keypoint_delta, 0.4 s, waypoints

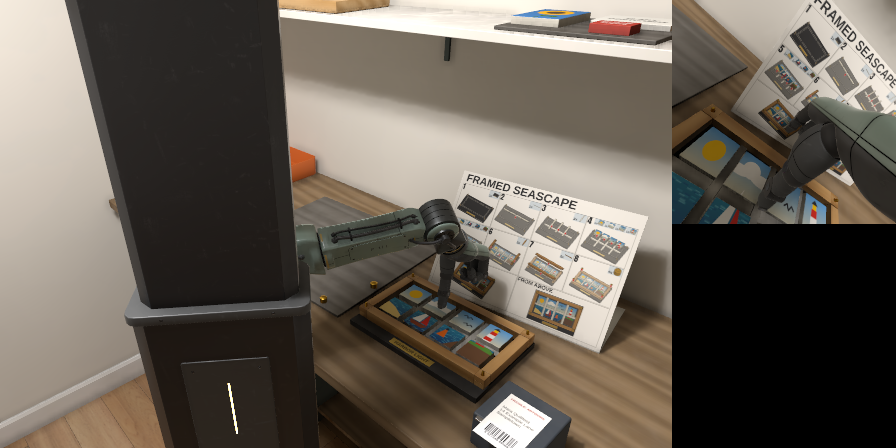R 261 705 992, 3 100 -1, 70 -2 72, 78, tips 19 -12 148, 19 119 150, 8 53 89, -13 48 79. Base. Camera 782, -1 47 88, 100 3 0

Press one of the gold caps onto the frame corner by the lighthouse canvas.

R425497544523499508470501495t500514501i500482498m500500499r500500500 B500500500
